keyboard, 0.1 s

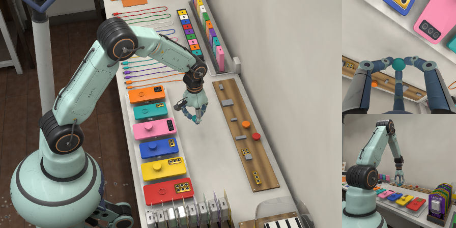R 19 1360 1300, 1 100 -1, -21 1 98, 27, tips 0 -22 146, 18 10 146, -18 10 146. Base. Camera 1458, -4 72 70, 100 6 0

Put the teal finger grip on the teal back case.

> a21 w10 e1 x15
